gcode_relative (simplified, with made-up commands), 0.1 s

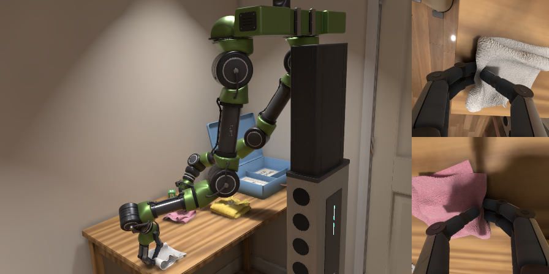R 549 41 18, 0 9 -100, 0 -100 -9, 5, tips 0 -10 140, 12 13 143, -12 12 143. L 333 423 18, 4 -8 -100, 12 -99 9, 1, tips 0 8 139, 12 -11 142, -12 -11 142. Base. Camera -679 1142 782, 68 -70 -24, -72 -69 -5

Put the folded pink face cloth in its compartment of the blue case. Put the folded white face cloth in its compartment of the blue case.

T1 G91 G1 X0.0 Y0.0 Z0.0 A0.0 B0.0 C0.0 S26.8
T1 M100 (thumb) 0.0 2.2 0.5
T1 M100 (index) 0.0 -2.0 0.9
T1 M100 (middle) 0.0 -1.9 0.2
T2 G91 G1 X0.0 Y0.0 Z0.0 A0.0 B0.0 C0.0 S4.4
T2 M100 (thumb) 0.0 1.1 0.9
T2 M100 (middle) 0.0 -1.7 0.8
